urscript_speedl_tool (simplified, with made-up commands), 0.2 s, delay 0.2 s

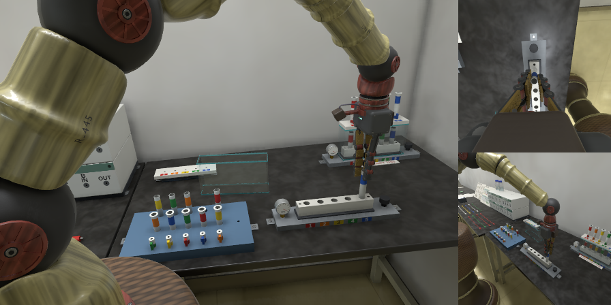R 319 418 707, 0 100 1, 6 1 -100, 14. Base. Camera 1352, -4 43 90, 100 9 0

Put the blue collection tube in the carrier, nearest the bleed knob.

speedl(in_tool([0.003, -0.002, 0.034, 0.00, 0.00, 0.00]), a=5)
rq_move(242)
set_base([0.000, 0.000, 0.00])
